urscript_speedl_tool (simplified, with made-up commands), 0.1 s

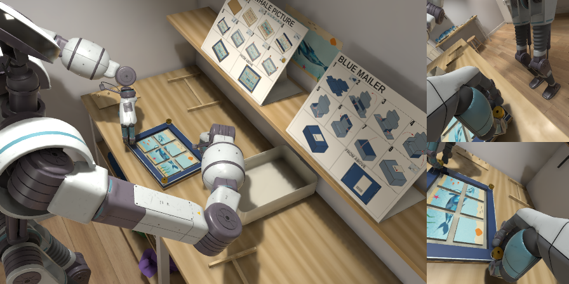R 45 1288 1279, 1 100 -1, -22 1 98, 31, tips 21 32 153, 34 84 155, 9 84 154. L -293 1287 1392, -1 100 0, -28 0 96, 31, tips 21 -32 153, 33 -83 154, 9 -83 154. Base. Camera 1342, 4 68 73, 100 -5 0

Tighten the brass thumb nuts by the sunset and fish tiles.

right: speedl(in_tool([-0.010, -0.001, 0.009, -0.01, -0.06, -1.39]), a=5)
right: rq_move(188)
right: set_thumb([0.000, 0.000, 0.000])
right: set_index([0.000, 0.000, 0.000])
right: set_middle([0.000, 0.000, 0.000])
left: speedl(in_tool([0.011, -0.007, 0.005, 0.03, 0.02, -1.39]), a=5)
left: rq_move(188)
left: set_thumb([0.000, 0.000, 0.000])
left: set_index([0.000, 0.000, 0.000])
left: set_middle([0.000, 0.000, 0.000])
set_base([0.000, 0.000, 0.00])
